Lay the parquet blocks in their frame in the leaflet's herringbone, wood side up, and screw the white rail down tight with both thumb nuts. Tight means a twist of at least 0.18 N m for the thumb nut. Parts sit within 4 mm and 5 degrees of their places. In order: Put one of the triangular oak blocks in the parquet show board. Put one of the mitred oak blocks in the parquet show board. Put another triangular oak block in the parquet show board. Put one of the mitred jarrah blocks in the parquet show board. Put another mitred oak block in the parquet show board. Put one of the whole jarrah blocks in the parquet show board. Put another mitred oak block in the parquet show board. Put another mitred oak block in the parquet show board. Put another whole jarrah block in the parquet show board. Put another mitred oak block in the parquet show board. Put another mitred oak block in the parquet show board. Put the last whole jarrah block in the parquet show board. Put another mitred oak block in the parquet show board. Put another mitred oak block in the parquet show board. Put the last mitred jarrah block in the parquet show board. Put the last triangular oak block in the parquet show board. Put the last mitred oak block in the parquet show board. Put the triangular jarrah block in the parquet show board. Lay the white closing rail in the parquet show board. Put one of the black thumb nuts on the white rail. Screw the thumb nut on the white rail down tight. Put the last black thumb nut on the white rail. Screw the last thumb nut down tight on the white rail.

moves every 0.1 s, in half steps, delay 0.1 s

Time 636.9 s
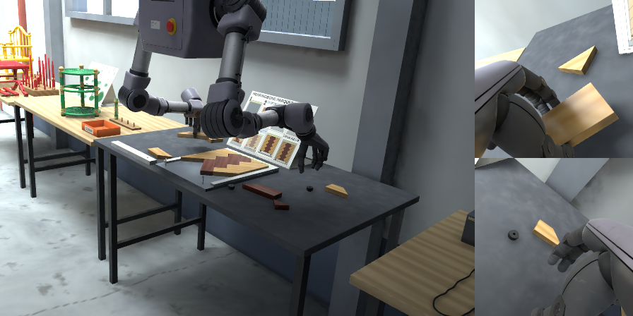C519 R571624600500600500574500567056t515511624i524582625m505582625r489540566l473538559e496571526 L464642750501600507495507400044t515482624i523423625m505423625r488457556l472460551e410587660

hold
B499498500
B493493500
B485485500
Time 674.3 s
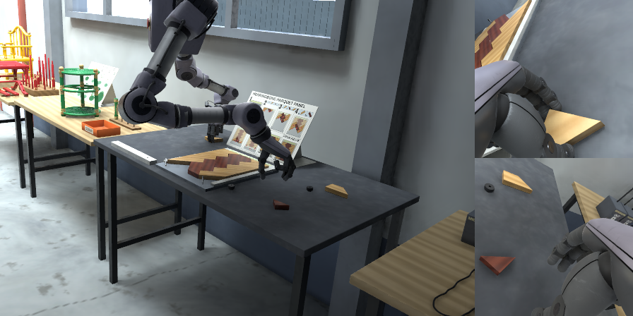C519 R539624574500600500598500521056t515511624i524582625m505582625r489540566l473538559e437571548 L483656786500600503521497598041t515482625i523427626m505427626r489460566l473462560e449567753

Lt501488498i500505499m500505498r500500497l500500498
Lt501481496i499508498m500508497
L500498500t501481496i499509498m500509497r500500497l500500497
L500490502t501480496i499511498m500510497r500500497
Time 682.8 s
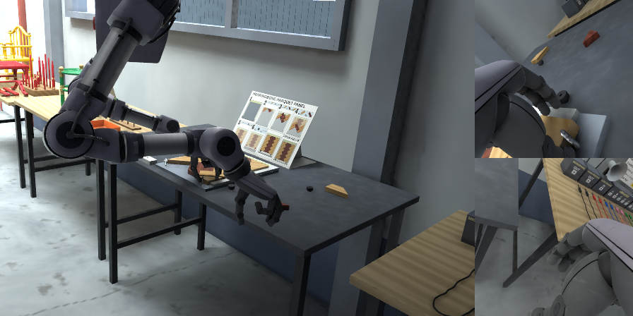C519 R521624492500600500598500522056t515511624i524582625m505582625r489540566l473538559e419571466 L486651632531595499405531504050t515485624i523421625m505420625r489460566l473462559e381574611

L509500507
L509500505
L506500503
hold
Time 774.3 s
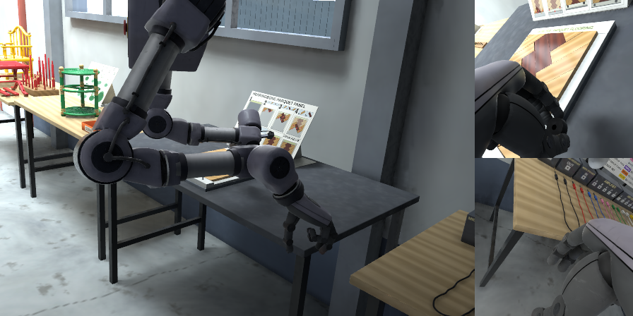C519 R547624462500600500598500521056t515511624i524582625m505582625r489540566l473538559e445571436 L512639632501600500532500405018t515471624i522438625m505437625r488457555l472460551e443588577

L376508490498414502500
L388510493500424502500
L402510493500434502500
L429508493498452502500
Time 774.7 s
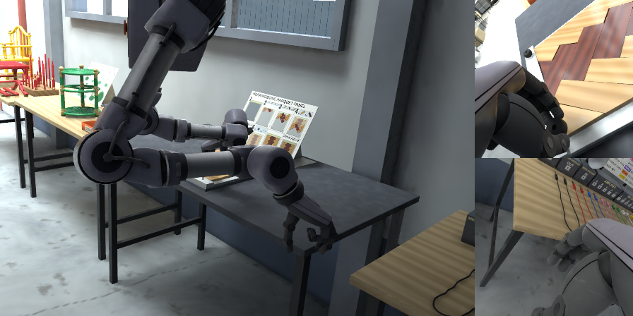C519 R547624462500600500598500521056t515511624i524582625m505582625r489540566l473538559e445571436 L487641630501600501578499437018t515471624i522438625m505437625r488457555l472460551e432586581

L453506496499468504500
L478504499498484502500
L494502501500494502500
hold
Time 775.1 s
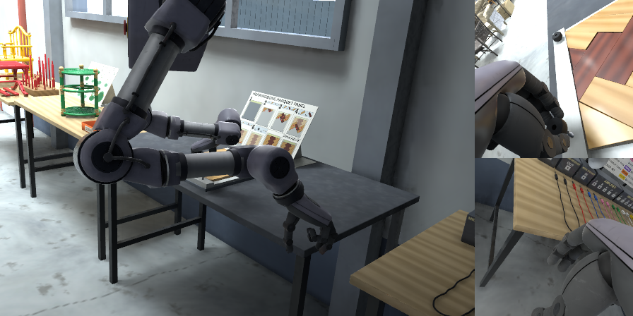C519 R547624462500600500598500521056t515511624i524582625m505582625r489540566l473538559e445571436 L481641630500600500586500449018t515471624i522438625m505437625r488457555l472460551e429585584

hold
hold
hold
L500510500498500500500
L498520502498500498500
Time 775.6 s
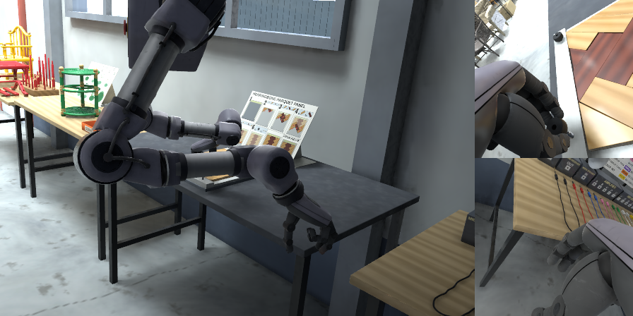C519 R547624462500600500598500521056t515511624i524582625m505582625r489540566l473538559e445571436 L481642630500600500586501449018t515471624i522438625m505437625r488457555l472460551e430585584

L499520504
L498514502
L502510500
L502510500
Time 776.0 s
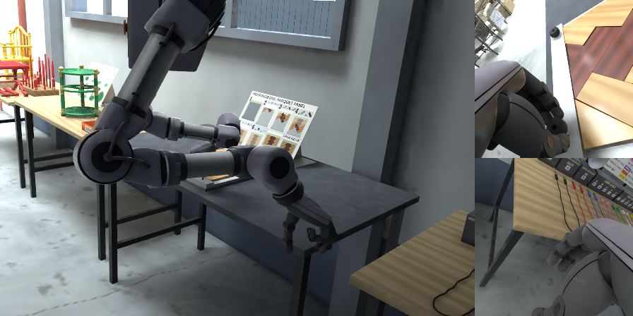C519 R547624462500600500598500521056t515511624i524582625m505582625r489540566l473538559e445571436 L481646630500600500586500450018t515471624i522438625m505437625r488457555l472460551e430585584

hold
Lt500488497m500507497
hold
hold
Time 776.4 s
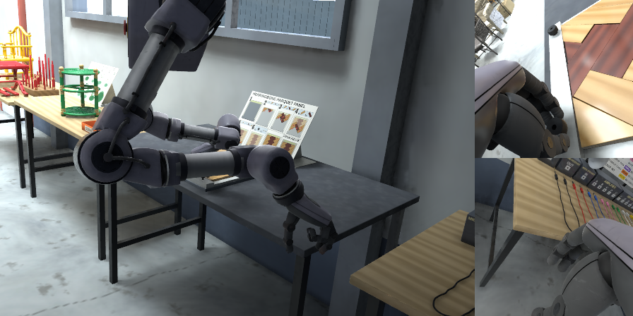C519 R547624462500600500598500521056t515511624i524582625m505582625r489540566l473538559e445571436 L481647630500600500586499450018t515471624i522438625m505437625r488457555l472460551e430585584

L500504498
L500510498500508502500t501487496m500508497
L502510498500548500500
L502504498500592500500
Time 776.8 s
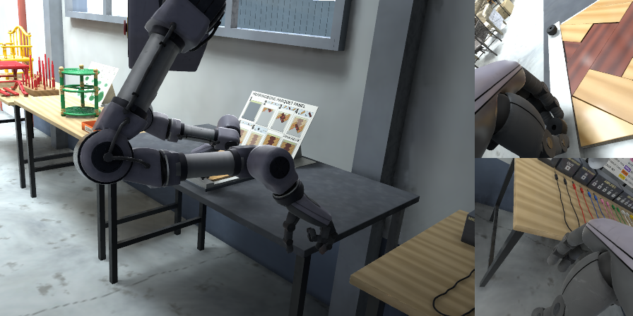C519 R547624462500600500598500521056t515511624i524582625m505582625r489540566l473538559e445571436 L481648630500600500583500444018t515470624i522438625m505437625r488457555l472460551e428584581

L499502496500614500500
L499500496500618500500
L499500496500620498500
L499500496500618498500
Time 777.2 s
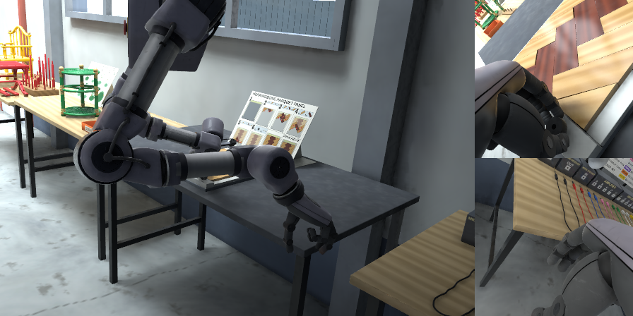C519 R547624462500600500598500521056t515511624i524582625m505582625r489540566l473538559e445571436 L482648630499600499515500401018t515470624i522437625m505437625r488457555l472460551e410576576

L499500496500618498500
L497500496499618496500
L497500496497620496500
L497500496498616498500
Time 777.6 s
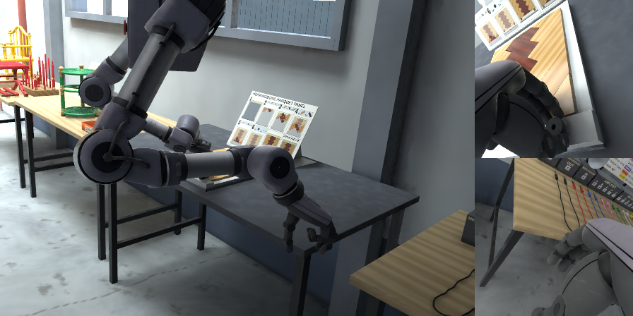C519 R547625462500600500598500521056t515511624i524582625m505582625r489540566l473538559e445571436 L481648629499600500434499425018t515470624i522437625m505437625r488457555l472460551e394563592

L498500498498604498500
L498500498498592498500
L498500498498584498500
L498500498498582500500
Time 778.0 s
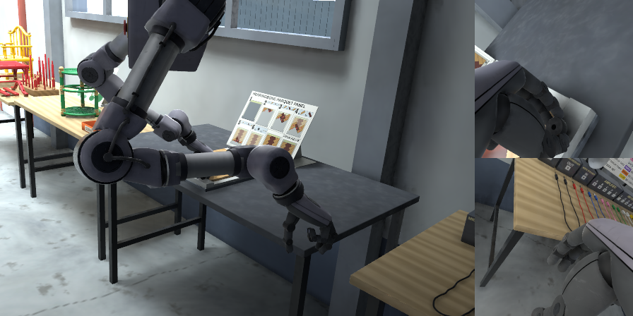C519 R547625462500600500598500521056t515511624i524582625m505582625r489540566l473538559e445571436 L481648629499600500401499490018t515470624i522438625m505437625r488457555l472460551e393553614

L498500500498582500500
L498502500498584500500
L498502500498588502500
L498500500498592502500
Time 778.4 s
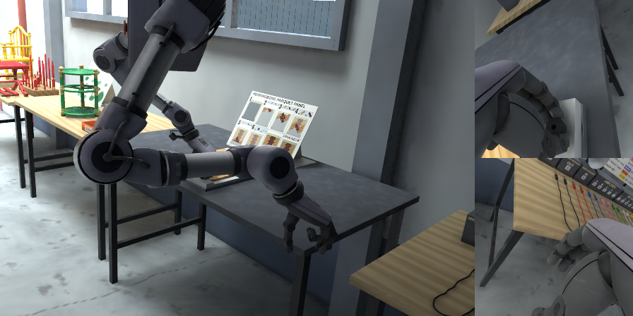C519 R547625462500600500598500521056t515511624i524582625m505582625r489540566l473538559e445571436 L480648629500600501413500549018t515470624i522438625m505437625r488457555l472460551e403545637

L498500500498602500500
L500500500498614500500
L500500500496618503500
L500502500498620502500
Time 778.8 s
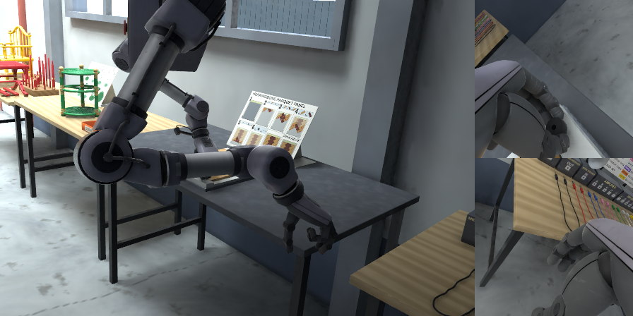C519 R547625462500600500598500521056t515511624i524582625m505582625r489540566l473538559e445572436 L480648629501600501472500596018t515471624i522438625m505437625r488457555l472460551e414553640

L500502502500620502500
L502500502501616504500
L502500500501576504500
L502500498501532504500
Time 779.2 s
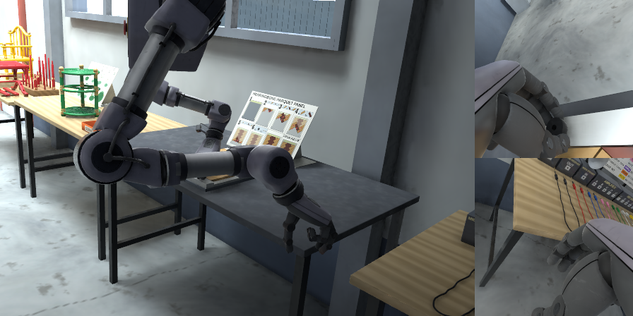C519 R547624462500600500598500521056t515511624i524582625m505582625r489540566l473538559e445572436 L480648630501600499552500585018t516471624i522438625m505438625r488457555l472460551e426571627

hold
hold
L502500498502492502500t499488497i500504499m500505498
L502500500502478502500t500495499i500502500m500502499
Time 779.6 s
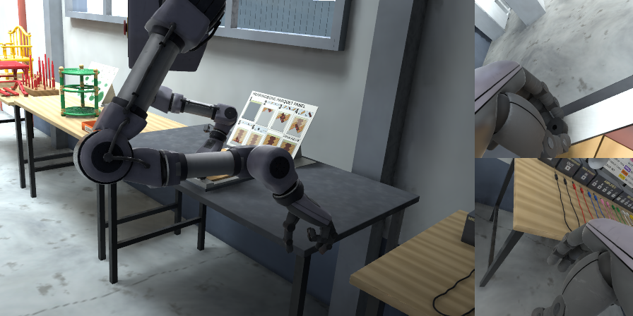C519 R547624462500600500598500521056t515511624i524582625m505582625r489540566l473538559e445571436 L480648630500600499557501582018t516471624i522438625m505438625r488457555l472460551e426572626

L500502498502442500500t500501500i500499500m500499500
L500502498500404500500
L500500498500386500500i500499500
L500498498500384500500t501500500i500499500m500499500
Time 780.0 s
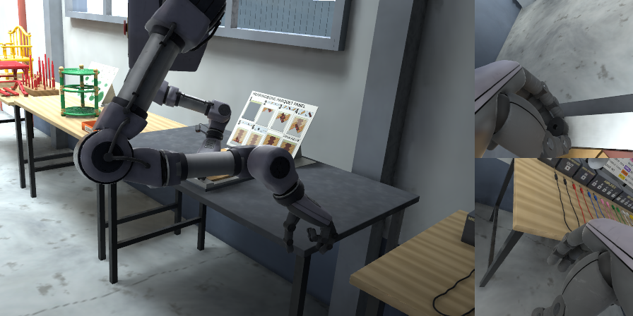C519 R547625462500600500598500521056t515511624i524582625m505582625r489540566l473538559e445571436 L480649630499600500510500599022t516473624i522437625m505436625r488457555l472460551e417559637

L500500498500384498500t501502500i500498500m500498500
L498500498500386498500
L500500498500394498500t500502500i500498500m500497500r500500501l500500501
L502500498500404498500t499500500i500498500m500497500r500502504l500501504
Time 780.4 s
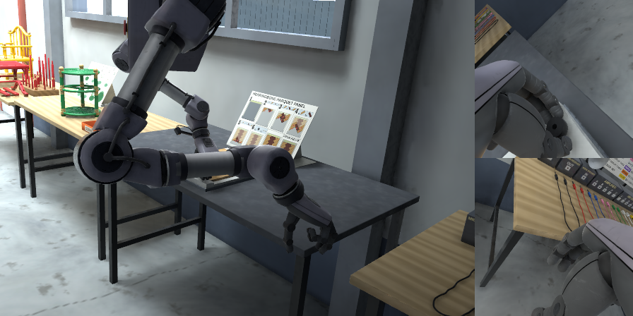C519 R547625462500600500598500521056t515511624i524582625m505582625r489540566l473538559e445571436 L480648629499600500432499574025t516475624i522435625m505434625r488457555l472460551e406545641

L502500498500410498500i500498500r500502506l500501504
L500500498502416498500i500498500r500502506l500501505
L502500498504418497500m500499500r500501505l500501504
L502500498504416499500r500500504l500501504
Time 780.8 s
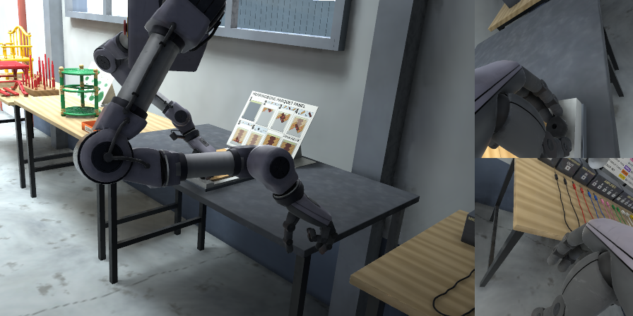C519 R547624462500600500598500521056t515511624i524582625m505582625r489540566l473538559e445571436 L481648629499600499401499517028t516475624i522432625m505432625r489460562l473461556e394551621

L502500498502418500500i500499500r500500503
L500500500502416500500
L502502500504406499500
L504502499504390499500
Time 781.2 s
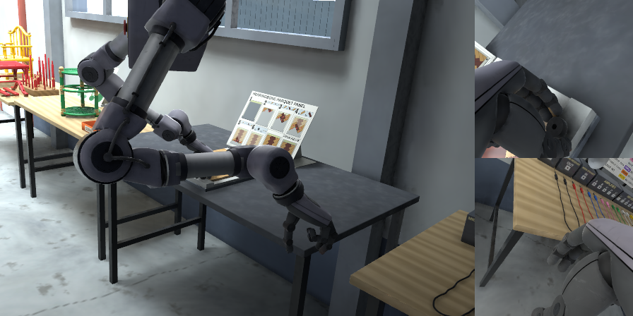C519 R547624462500600500598500521056t515511624i524582625m505582625r489540566l473538559e445571436 L481648629499600499410498457029t516475624i522431625m505431625r489460566l473462559e392559599

L504500499504384499500
L503498504502384500500
L501498504502382502500
L500500502502382502500
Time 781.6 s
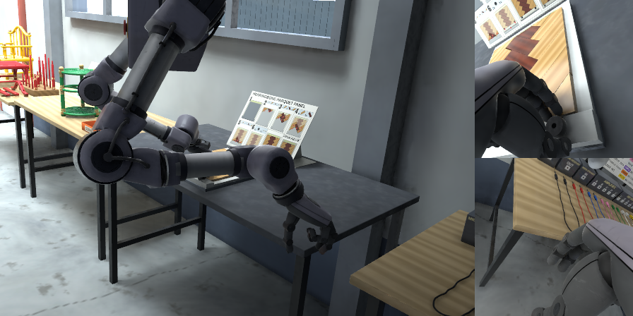C519 R547624462500600500598500521056t515511624i524582625m505582625r489540566l473538559e445572436 L481648629501600498472499404029t516475624i522431625m505431625r489460566l473462559e404572579

L502500500502382502500
L500498502503382504500m500501500
L500498502501382504500t499496500i500503500m500504500
L500498502501388504500m500505500
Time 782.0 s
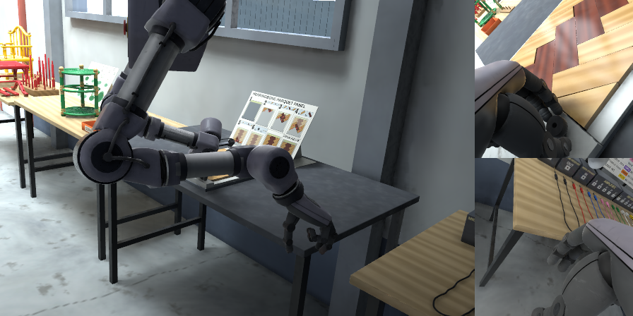C519 R547624462500600500598500521056t515511624i524582625m505582625r489540566l473538559e445571436 L481649629501600499555498417028t515475624i522431625m505432625r489460566l473462559e423583579

L500496502501428504500t500496500i500503500m500505500
L500496500501482504500t500496500i500503500m500502500
L498500498501542504500i500503500m500501499
L500500498500588502500t500501500i500504500m500500499
